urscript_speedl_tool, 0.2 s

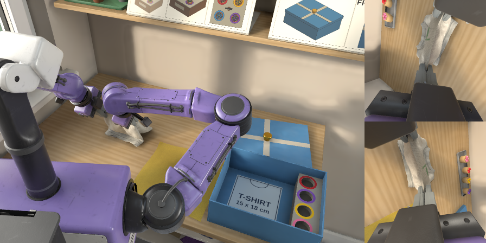R -164 722 869, 8 84 54, 38 -53 76, 5. L -275 722 913, 30 84 45, -24 53 -81, 5. Base. Camera 841, 1 64 77, 100 -1 0

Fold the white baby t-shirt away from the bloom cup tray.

speedl(in_tool([-0.004, -0.054, -0.023, 0.00, 0.00, 0.00]), a=5) # right
rq_move(255) # right
speedl(in_tool([-0.001, 0.052, -0.018, -0.05, -0.02, 0.00]), a=5) # left
rq_move(255) # left
set_base([0.000, 0.000, 0.00])
